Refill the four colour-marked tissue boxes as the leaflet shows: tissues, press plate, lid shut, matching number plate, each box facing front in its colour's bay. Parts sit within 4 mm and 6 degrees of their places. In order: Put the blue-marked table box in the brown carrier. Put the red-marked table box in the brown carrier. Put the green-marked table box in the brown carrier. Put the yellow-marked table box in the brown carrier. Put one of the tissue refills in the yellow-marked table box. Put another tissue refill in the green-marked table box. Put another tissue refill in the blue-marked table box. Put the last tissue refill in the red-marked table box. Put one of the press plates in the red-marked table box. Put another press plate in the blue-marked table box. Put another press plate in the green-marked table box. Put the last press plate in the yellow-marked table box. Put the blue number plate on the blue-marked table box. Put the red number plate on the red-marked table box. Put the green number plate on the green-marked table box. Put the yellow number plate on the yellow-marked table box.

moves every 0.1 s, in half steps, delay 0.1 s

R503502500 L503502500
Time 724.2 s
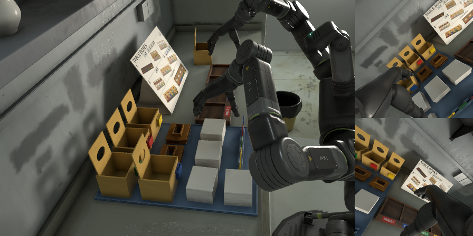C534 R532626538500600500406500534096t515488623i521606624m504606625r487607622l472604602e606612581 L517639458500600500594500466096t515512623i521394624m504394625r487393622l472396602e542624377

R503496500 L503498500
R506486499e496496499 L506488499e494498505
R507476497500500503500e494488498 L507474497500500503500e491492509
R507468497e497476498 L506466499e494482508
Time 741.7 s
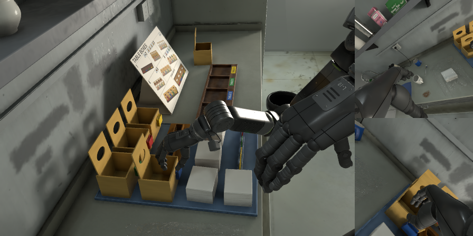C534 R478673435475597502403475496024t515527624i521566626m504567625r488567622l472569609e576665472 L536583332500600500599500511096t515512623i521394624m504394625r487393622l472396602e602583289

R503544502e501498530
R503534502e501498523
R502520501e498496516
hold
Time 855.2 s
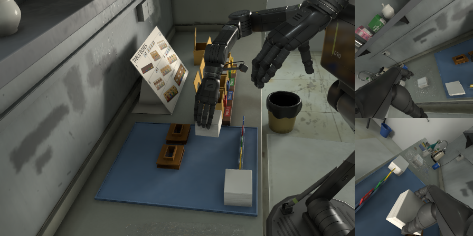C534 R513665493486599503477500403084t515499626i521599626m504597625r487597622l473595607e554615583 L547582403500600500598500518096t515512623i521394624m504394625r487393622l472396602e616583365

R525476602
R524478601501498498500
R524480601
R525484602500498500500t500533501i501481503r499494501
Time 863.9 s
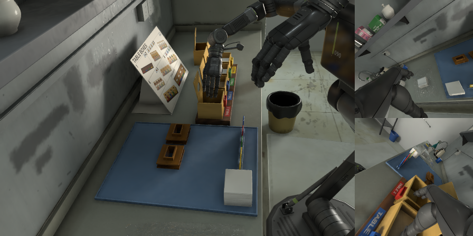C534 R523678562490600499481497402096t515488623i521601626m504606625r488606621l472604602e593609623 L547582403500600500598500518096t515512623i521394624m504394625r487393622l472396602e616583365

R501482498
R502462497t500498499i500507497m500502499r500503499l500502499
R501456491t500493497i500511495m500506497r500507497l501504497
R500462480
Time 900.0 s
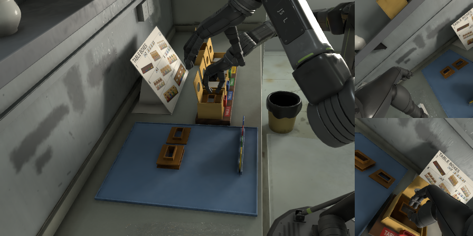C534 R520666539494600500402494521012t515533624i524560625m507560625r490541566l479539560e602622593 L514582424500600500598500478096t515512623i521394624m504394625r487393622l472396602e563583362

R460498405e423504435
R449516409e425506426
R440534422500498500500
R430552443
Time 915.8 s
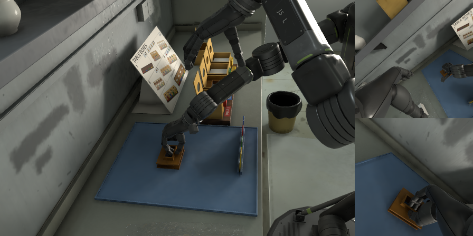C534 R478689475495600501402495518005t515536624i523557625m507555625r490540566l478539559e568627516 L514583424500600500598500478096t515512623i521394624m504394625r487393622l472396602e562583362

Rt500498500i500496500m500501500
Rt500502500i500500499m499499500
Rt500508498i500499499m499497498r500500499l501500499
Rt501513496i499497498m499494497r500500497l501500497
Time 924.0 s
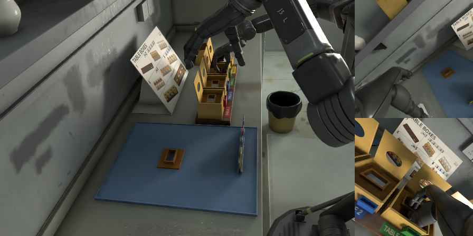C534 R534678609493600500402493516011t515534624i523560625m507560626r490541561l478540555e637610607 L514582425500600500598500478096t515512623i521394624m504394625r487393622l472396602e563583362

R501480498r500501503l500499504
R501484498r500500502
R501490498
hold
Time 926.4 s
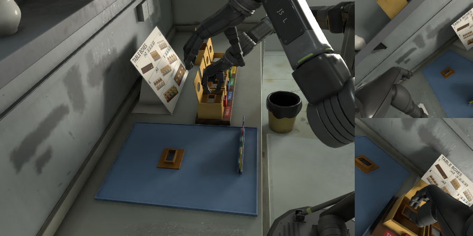C534 R518666535493600500402494517011t515534624i523560625m507560626r490540566l478539560e600617593 L514583424500600500598500478096t515512623i521394624m504394625r487393622l472396602e563583362

R461514403e427516430
R456522407500500500500e430516423
R449528414e438516419
R442532419e443514415
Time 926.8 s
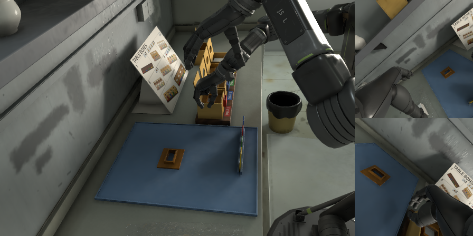C534 R509669514494600500402494517011t515534624i523560625m507560626r490540566l478539560e584620577 L514582424500600500598500478096t515512623i521394624m504394625r487393622l472396602e563583362

R439536424500500500500
R436538425
R438538426
R438536426
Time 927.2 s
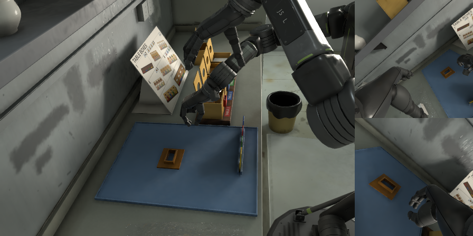C534 R495677496495600501402495517011t515534624i523560625m507560626r490540566l478539560e572624557 L514583424500600500598500478096t515512623i521394624m504394625r487393622l472396602e563583362

R439534424
R444532428500502503500
R455528439
R468520455
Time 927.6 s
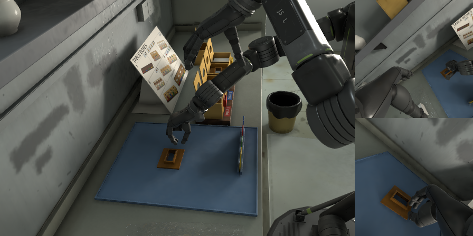C534 R482684480495600501402495518012t515534624i523560625m507560626r490540566l478539560e567626532 L514583424500600500598500478096t515512623i521394624m504394625r487393622l472396602e563583362

R480512473
R491506489
R497504498
hold
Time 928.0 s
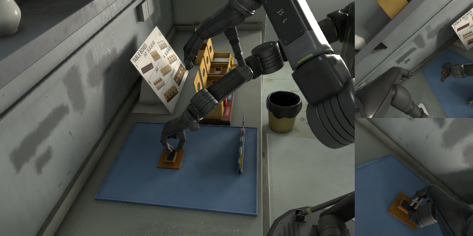C534 R478686474495600501402494518012t515534624i523560625m507560626r490540566l478539560e567626518 L514582424500600500598500478096t515512623i521394624m504394625r487393622l472396602e562583362

R502500501500500500500
hold
hold
hold
hold
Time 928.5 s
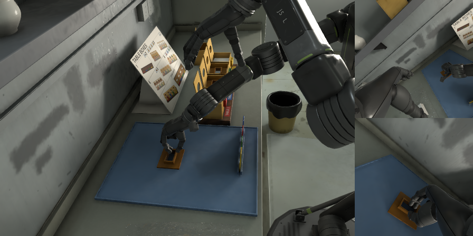C534 R478686474495600501402495518012t515534624i523560625m507560626r490540566l478539560e567626517 L514582424500600500598500478096t515512623i521394624m504394625r487393622l472396602e562583362

R502500504
R503500507
hold
hold
hold
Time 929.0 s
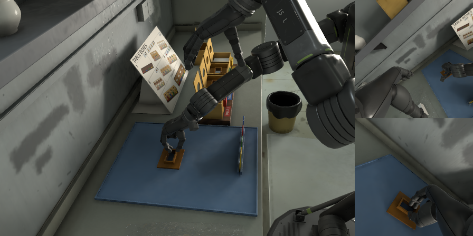C534 R478686475495600501402494518012t515534624i523560625m507560626r490540566l478539560e567626518 L514583424500600500598500478096t515512623i521394624m504394625r487393622l472396602e562583362

R502514501
R502528504500502500500
R502532504
R502528504
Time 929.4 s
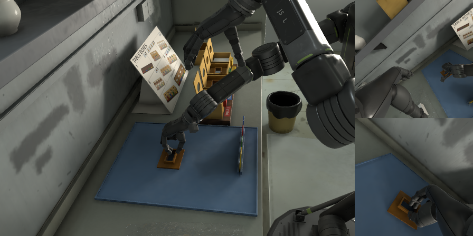C534 R478689475495600501402495518012t515534624i523560625m507560626r490540566l478539560e568627516 L514582424500600500598500478096t515512623i521394624m504394625r487393622l472396602e562583362

R503520502
R503514502
hold
hold
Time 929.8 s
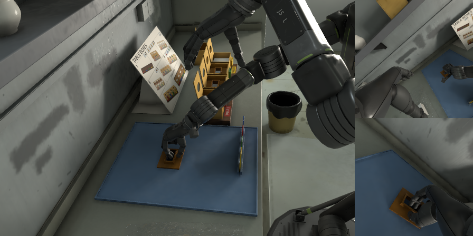C534 R478694475495600501402495519011t515534624i523560625m507560625r490540566l478539560e569629514 L514582424500600500598500478096t515512623i521394624m504394625r487393622l472396602e562583362

Rt500502500i500498500m500497500
Rt500504500i500496500m500495500
Rt500504500m500495500
Rt500504500i500496500m500495500
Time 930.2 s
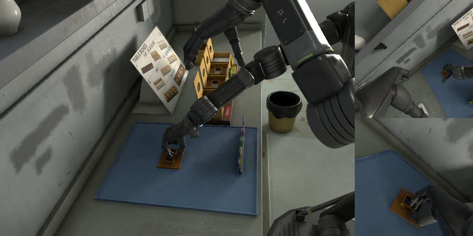C534 R478694475495600501402494519006t515536624i524557625m507556625r490540566l478539560e569629514 L514583424500600500598500478096t515512623i521394624m504394625r487393622l472396602e562583362

Rt500504500i500496500m500495500
Rt500499500i500496500m500500499
R502502501t501504498i500499499m499497498
Rt501509497i499498499m499495498r500501498l501501498
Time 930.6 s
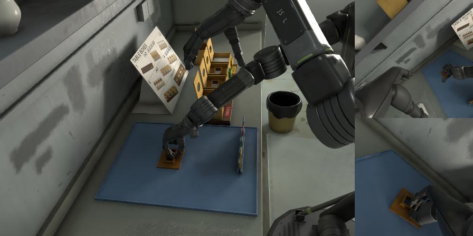C534 R478694475495600501402495519003t515537625i524554626m507555626r490540566l478539560e569629514 L514583424500600500598500478096t515512623i521394624m504394625r487393622l472396602e562583362

Rt502514495i499496498m499493497r500500497
Rr500500497l501500497
R502500501i499495498r500500497l501500497
R502492501t501512496r500500497
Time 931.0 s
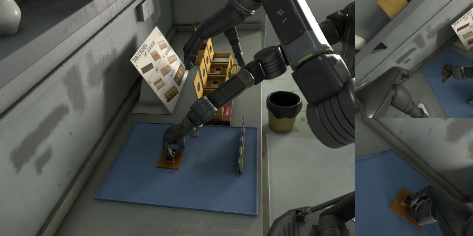C534 R478694475495600501402495519000t515539624i524554625m506554625r490540563l479539557e569629514 L514583424500600500598500478096t515512623i521394624m504394625r487393622l472396602e562583362

R502486501r500500497l500500498
R503486502r500500497l500500498
R503490502e495488507
Rr500501497l500501498
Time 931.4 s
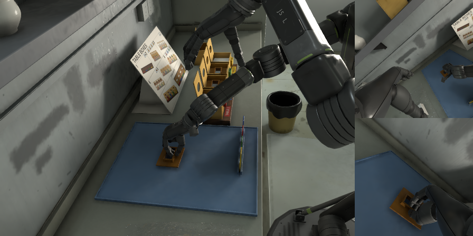C534 R478692475495600501402495519000t515539624i524555625m506554625r490540559l479540554e568628515 L514582424500600500598500478096t515512623i521394624m504394625r487393622l472396602e562583362

R502498501
hold
Rr500501499l500501499
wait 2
R516486509t500512496i499494498r499501499
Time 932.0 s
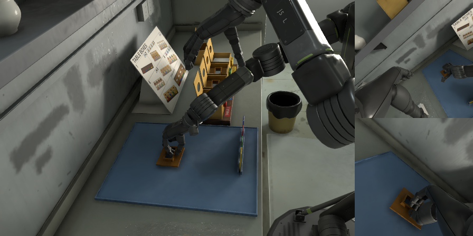C534 R478691475495600501402495519000t515539624i524555625m506554625r490542557l478541551e568627516 L514583424500600500598500478096t515512623i521394624m504394625r487393622l472396602e562583362

R532472521
R550462541
R566458552
R575456561e512486617
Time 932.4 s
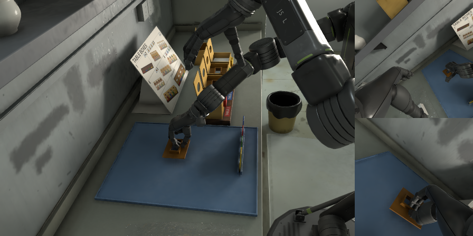C534 R486685481494600501402494519000t515538624i524554625m506554625r490542556l478541551e567627530 L514583424500600500598500478096t515512623i521394624m504394625r487393622l472396602e562583362

R575456566e518480609
R575458574e527480606
R573460577
R571464580501500498500
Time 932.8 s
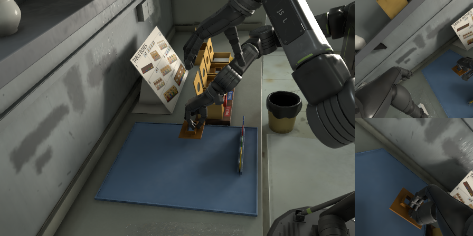C534 R501675495494600501402494519000t515538624i524554625m506554625r490542556l478541551e571624554 L514582424500600500598500478096t515512623i521394624m504394625r487393622l472396602e563583362

R569468586
R565472588501498498500e553476587
R561474590
R557476595
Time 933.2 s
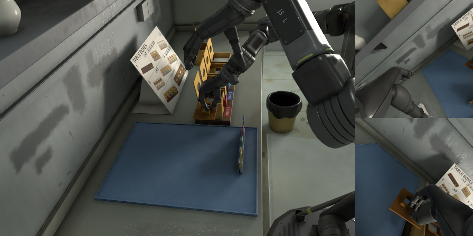C534 R515668514494600502402493518000t515538624i524554625m506554625r490542556l478541551e582621575 L514582424500600500597500478096t515512623i521394624m504394625r487393622l472396602e563583362

R553480597501500498500
R549484599e579474569
R547488600501500498500e583474562
R541490604e590474557
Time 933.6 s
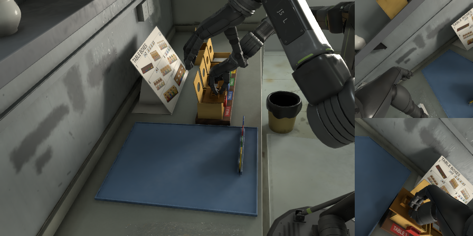C534 R526664535494600503402494518000t515538624i524554625m506554625r490542556l478541551e598616592 L514583424500600500598500478096t515512623i521394624m504394625r487393622l472396602e563583362

R539494604501498498500e591476548
R535496606503498500500e591474541
R532498607
R527500606
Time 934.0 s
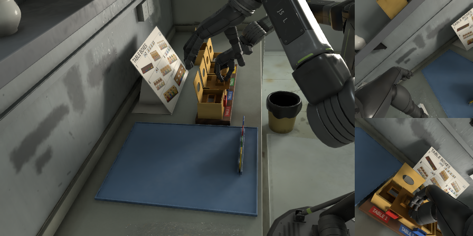C534 R533662558494600504402494517000t515538624i524554625m506554625r490542556l478541551e618611603 L514582424500600500598500478096t515512623i521394624m504394625r487393622l472396602e563583362

R525504606
R521506608503500500500
R519506607
R516508608
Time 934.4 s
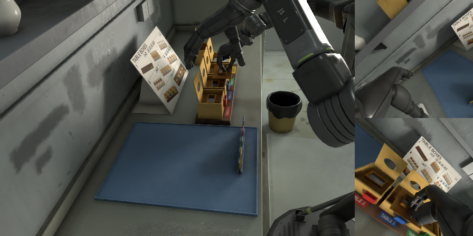C534 R538663582495600505402494517000t515538624i524554625m506554625r490542556l478541551e635608607 L514582424500600500598500478096t515512623i521394624m504394625r487393622l472396602e563583362

R515510607
R512510610502500501500
R511510609
R509512607i498494497m500495498r500501500
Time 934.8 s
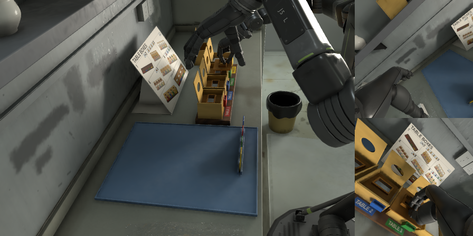C534 R540664606494600505402494517000t515538624i524554625m506554625r490542556l478541551e643606608 L514582425500600500598500478096t515512623i521394624m504394625r487393622l472396602e563583362

R509512607
R510512606503498500500
R508512602504498501500e486500500
R508508585e483500500
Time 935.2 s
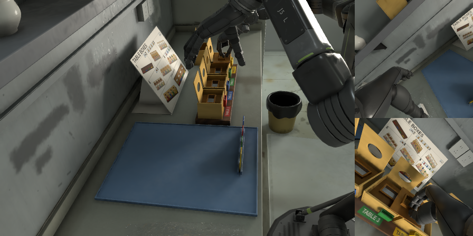C534 R542667629495600506401494516000t514539624i523554625m506554626r490543556l478541551e644606608 L514582425500600500598500478096t515512623i521394624m504394625r487393622l472396602e563583362

R507504566e480502500
R506506539
R503502520
R503502507
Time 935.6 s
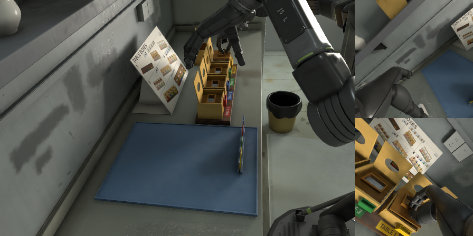C534 R543668642494600506401493516000t514539624i523554625m506554626r490543556l478541551e640607608 L514582425500600500598500478096t515512623i521394624m504394625r487393622l472396602e563583362

R502500501
hold
R500500497
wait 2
R501500496
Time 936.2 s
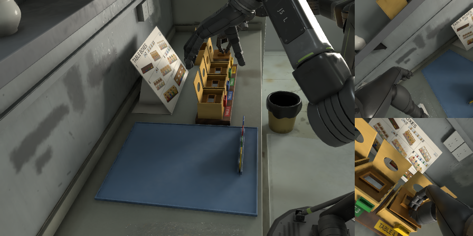C534 R543668643494600507401493516000t514539624i523554625m506554626r490543556l478541551e640607608 L514582425500600500598500478096t515512623i521394624m504394625r487393622l472396602e563583362

R500500493
R501500496
hold
hold
hold
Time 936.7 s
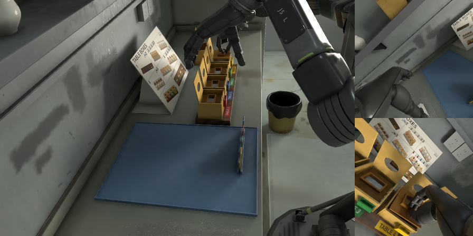C534 R543668642494600507401493516000t514539624i523554625m506554626r490543556l478541551e640607608 L514582425500600500598500478096t515512623i521394624m504394625r487393622l472396602e563583362

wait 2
R497506498504506498500
R494510498507510497500
R494512498506508499500
R500512497t500512496i499495498m500494497
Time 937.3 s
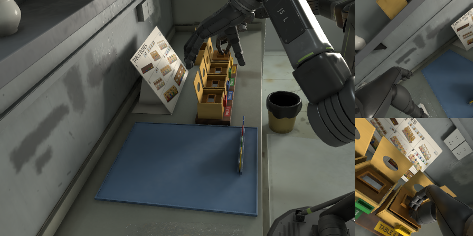C534 R542669643496599509402494519000t514539624i523554625m506554626r490543556l478541551e639607608 L514582425500600500598500478096t515512623i521394624m504394625r487393622l472396602e563583362

R500510493501500498500
R500506493
R501510496496500502500
R500518500490500503500
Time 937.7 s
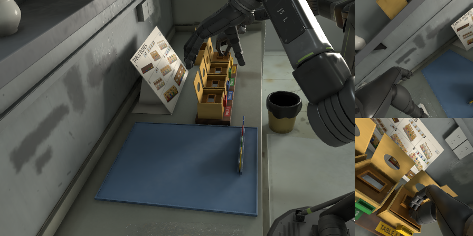C534 R542671642496599510402494521000t514539624i523554625m507554626r490543556l478541551e639607608 L514582425500600500598500478096t515512623i521394624m504394625r487393622l472396602e563583362

R499524502492500501500
R499526502494500501500
R500524500
R501514498
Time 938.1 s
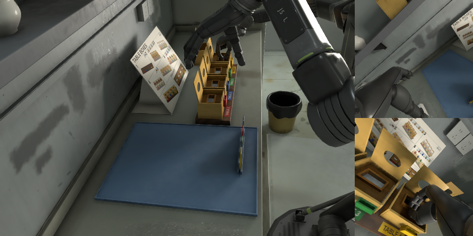C534 R541676642495600505402494521000t514539624i523554625m507554626r490543556l478541551e637609607 L514582425500600500598500478096t515512623i521394624m504394625r487393622l472396602e563583362

R501506498
hold
hold
Rt500509497i499496499m499495498
Rt500503499i500499499m500498499
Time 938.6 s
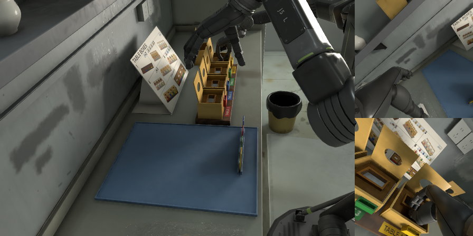C534 R541678642495600505402494521000t514539624i523554625m507554626r490543556l478541551e636610607 L514582425500600500598500478096t515512623i521394624m504394625r487393622l472396602e563583362

Rt500499500i500501500m500501500
Rt500499500i500501500m500501500
Rt500498500i500502500m500502500
Rt500498500i500502500m500502500
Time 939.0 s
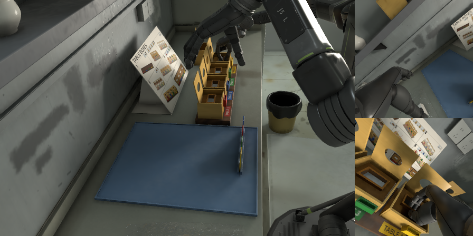C534 R541678642495600505402494521004t514537624i523555625m507555626r490543556l478541551e636610607 L514582425500600500598500478096t515512623i521394624m504394625r487393622l472396602e563583362

Rt500497500i500503500m500503500
Rm500505499r500499502l500499502
Ri500502500r500500504l500499503
R501502498t501499500m499502500r500499504
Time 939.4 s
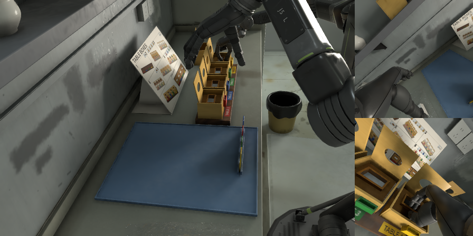C534 R541678642495600505402494521010t514534624i523558625m507559626r490543557l478541552e636610607 L514582425500600500598500478096t515512623i521394624m504394625r487393622l472396602e563583362

R501500498r500497504l501498503
R501490498i500501501r500498504l501498503
R501480498r500498503l501499503
R501480498r500500502
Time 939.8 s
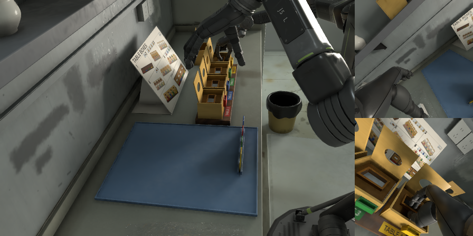C534 R541677642495600505402494521012t515533624i523560625m506561626r490540562l478539556e636610607 L514582425500600500598500478096t515512623i521394624m504394625r487393622l472396602e563583362

R500488497r500500502l500500502
R500494497
Rr500501502
hold
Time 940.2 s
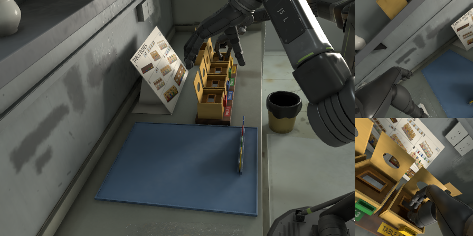C534 R541674642495600505402494521013t515533624i523560626m506561626r490540565l478538559e637609608 L514582425500600500598500478096t515512623i521394624m504394625r487393622l472396602e563583362

hold
R501480498
R500454500t500497500i500503500m500502500
R487428501500496500500t500494500i500506500m500505500
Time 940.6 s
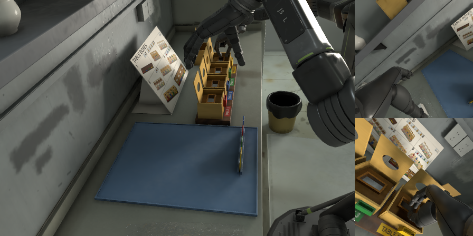C534 R541671642495600505402494521013t515533624i523560626m506561626r490541566l478539559e637609608 L514582425500600500598500478096t515512623i521394624m504394625r487393622l472396602e563583362

R472414505499494502500
R457412506499488502500m500503500
R444422506499484502500e433482491
R437454506497482500500
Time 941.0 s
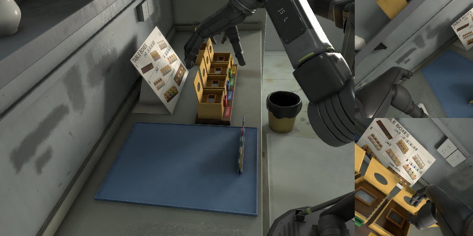C534 R534653644494600503401493514024t515527624i523566626m506566626r490541566l478539559e633606607 L514582425500600500598500478096t515512623i521394624m504394625r487393622l472396602e563583362

R439486506499482502500
R462522502500486500500
R491540499502494501500
R526532494501498506500
